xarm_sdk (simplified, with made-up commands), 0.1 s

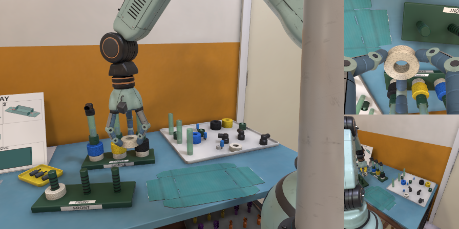R 398 255 171, -1 -2 -100, 82 57 -2, 46, tips 0 -31 146, 27 15 146, -27 15 146. Base. Camera -154 449 406, 82 -50 -28, -53 -85 -3
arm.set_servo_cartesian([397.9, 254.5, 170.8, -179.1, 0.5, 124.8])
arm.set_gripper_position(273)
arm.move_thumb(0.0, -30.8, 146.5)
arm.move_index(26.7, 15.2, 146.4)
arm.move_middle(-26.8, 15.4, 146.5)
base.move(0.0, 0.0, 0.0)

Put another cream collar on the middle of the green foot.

arm.set_servo_cartesian([408.5, 307.6, 166.8, -179.6, 0.0, 123.3])
arm.set_gripper_position(185)
arm.move_thumb(0.0, -20.3, 143.3)
arm.move_index(11.7, 8.2, 141.5)
arm.move_middle(-13.5, 7.3, 141.2)
base.move(0.0, -0.1, 0.0)
